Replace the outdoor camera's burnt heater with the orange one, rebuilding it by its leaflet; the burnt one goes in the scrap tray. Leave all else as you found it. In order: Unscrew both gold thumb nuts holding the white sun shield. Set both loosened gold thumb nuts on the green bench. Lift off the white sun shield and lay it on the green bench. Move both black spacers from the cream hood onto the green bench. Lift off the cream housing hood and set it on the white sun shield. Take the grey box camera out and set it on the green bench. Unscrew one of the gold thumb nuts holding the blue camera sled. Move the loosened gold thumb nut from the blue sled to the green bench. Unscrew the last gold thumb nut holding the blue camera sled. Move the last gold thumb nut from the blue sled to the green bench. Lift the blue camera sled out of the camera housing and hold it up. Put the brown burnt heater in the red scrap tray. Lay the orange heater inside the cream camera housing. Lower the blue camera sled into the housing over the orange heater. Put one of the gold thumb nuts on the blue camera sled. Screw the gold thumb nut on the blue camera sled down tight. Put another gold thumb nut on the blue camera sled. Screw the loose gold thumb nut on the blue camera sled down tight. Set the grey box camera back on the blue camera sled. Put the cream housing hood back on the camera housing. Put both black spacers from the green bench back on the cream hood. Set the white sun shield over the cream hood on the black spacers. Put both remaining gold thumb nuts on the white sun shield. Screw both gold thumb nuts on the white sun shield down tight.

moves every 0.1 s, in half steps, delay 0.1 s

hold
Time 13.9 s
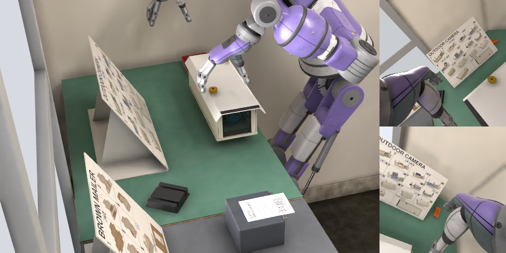C532 R470683699500600500400500491096t515488623i521606624m504606625r487607622e518592760 L509686595500600500600500509096t515512623i521394624m504394625r487393622e594678600

R502508499e464530529 L500506500e487520502
R502520499500500497500e410586566 L500518500e469554505
R498528501500500497500e384632582 L498526501e459572508
R494500505500500500500 L495498504e502496499
hold
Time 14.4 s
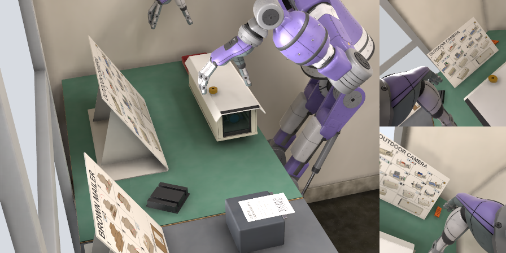C532 R471685699500600501400500491096t515488623i521606624m504606625r487607622e511598765 L509686595499600500600501509096t515512623i521394624m504394625r487393622e591684601

hold
R500500503
L500500503
hold
E489497
E463491
E429482
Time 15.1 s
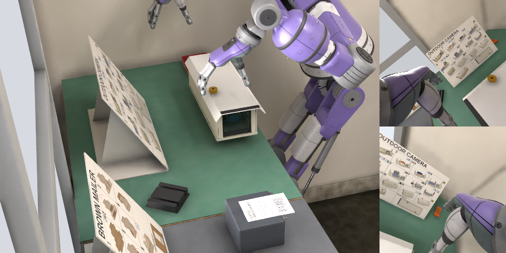C532 R471685699500600501400500490096t515488623i521606624m504606625r487607622e511598765 L509687595500600500600500509096t515512623i521394624m504394625r487393622e592682601

E396474
E375468
E367466
E376468
E402475
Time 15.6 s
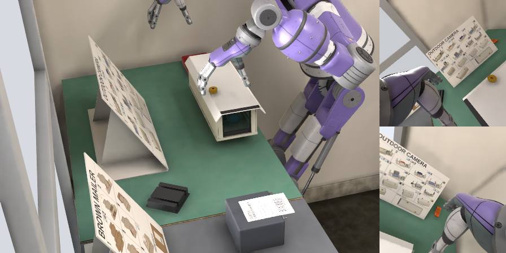C532 R471685699500600501400500490096t515488623i521606624m504606625r487607622e511598765 L509688595500600500600500509096t515512623i521394624m504394625r487393622e592682601

E439484
hold
hold
hold
hold
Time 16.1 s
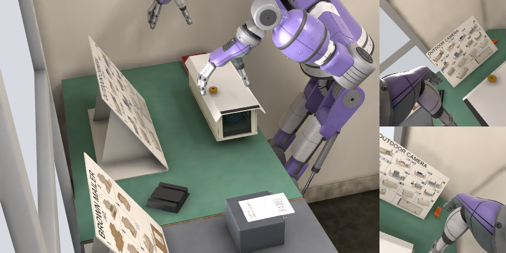C532 R471685699500600501400500490096t515488623i521606624m504606625r487607622e511598765 L509688595500600500600500509096t515512623i521394624m504394625r487393622e592682601

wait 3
Rr500499500
Ri501500500m501500500r500480501
Ri502500500r501448487
Ri502500500m502500500r502437457
Rr502458447
Rr502486461
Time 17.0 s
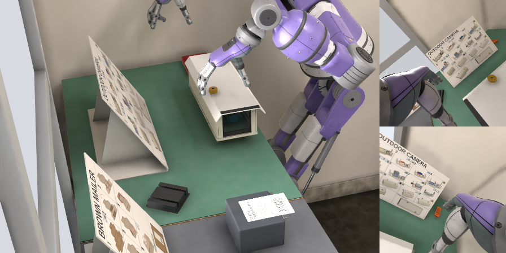C532 R471685699500600501400500490096t515488623i523606624m506606625r489540583e511598765 L509688595500600500600500509096t515512623i521394624m504394625r487393622e592682601

Rr501499486
Rr500500495
hold
Lr500502500
Li501500500m501500500r500520501
